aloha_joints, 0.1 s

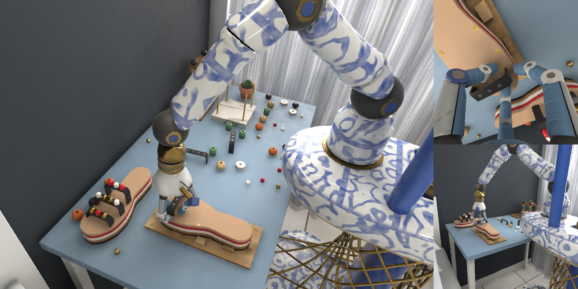R joints -40 45 2 99 2 35 7, 423 335 850, 0 5 -100, 84 54 2, 28, tips 0 -22 147, 19 11 146, -19 11 146. Torso joints 565. Base. Camera 145 742 1490, 29 -70 -65, -90 -43 6
[-0.698, 0.781, 0.035, 1.719, 0.031, 0.611, 0.121, 0.20, 0.000, -0.022, 0.147, 0.019, 0.011, 0.146, -0.019, 0.011, 0.146, 0.565, 0.000, 0.000, 0.000]

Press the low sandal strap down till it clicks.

[-0.698, 0.775, 0.035, 1.720, 0.031, 0.616, 0.121, 0.20, 0.000, -0.022, 0.147, 0.019, 0.011, 0.147, -0.019, 0.010, 0.147, 0.565, 0.000, 0.000, 0.000]
